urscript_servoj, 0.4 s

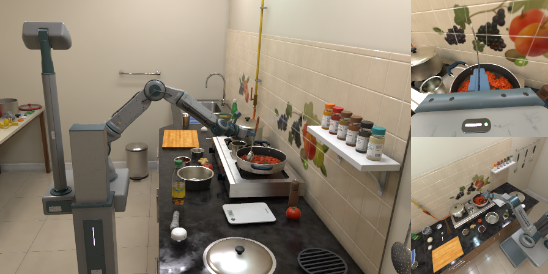R joints 85 40 -11 87 123 35 51, 129 -769 309, 40 -87 -29, -91 -41 -1, 1. Torso joints 581. Base. Camera -1566 -272 861, 94 -14 -31, -14 -99 3
servoj([1.4772, 0.6972, -0.1923, 1.5151, 2.1512, 0.6079, 0.8866])
rq_move(252)
set_torso([0.581])
set_base([0.000, 0.000, 0.0000])

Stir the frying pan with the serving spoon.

servoj([1.4907, 0.7391, -0.1994, 1.4808, 2.2550, 0.6800, 0.8036])
rq_move(255)
set_base([0.000, 0.000, -0.0001])
